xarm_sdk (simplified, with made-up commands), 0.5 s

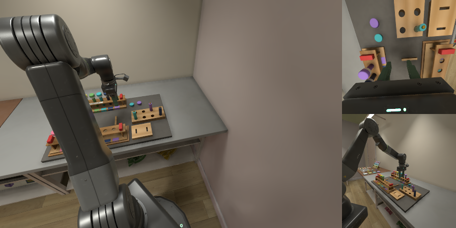R 532 -297 132, 0 1 -100, -84 55 1, 42. Base. Camera -113 -61 654, 48 -51 -71, -73 -68 0
arm.set_servo_cartesian([531.9, -297.1, 132.3, 179.6, 0.2, -123.1])
arm.set_gripper_position(324)
base.move(0.0, 0.0, 0.0)

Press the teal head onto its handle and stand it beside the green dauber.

arm.set_servo_cartesian([551.3, -390.8, 76.3, 180.0, 0.0, -123.6])
base.move(-0.1, -0.1, 0.0)
